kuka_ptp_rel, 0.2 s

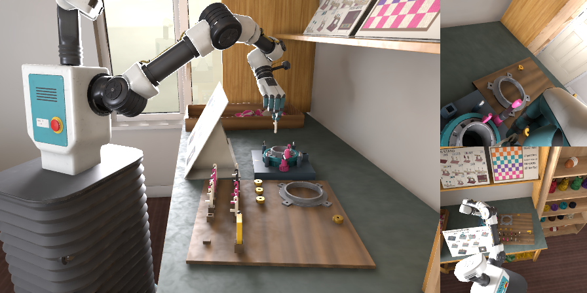R joints -23 135 74 -72 95 -50, 405 -533 187, -4 -4 -100, -73 -68 5, 0, tips 16 40 124, 16 58 125, 6 45 63, -10 43 56, -22 42 51. Torso joints 237. Base. Camera -666 -811 477, 85 39 -34, 41 -91 -2

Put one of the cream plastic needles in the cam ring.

PTP_REL {A1 0.10, A2 -0.02, A3 0.11, A4 -0.04, A5 0.03, A6 0.07}
SET_base({forward 19.3, left 6.3, turn_left -0.74})
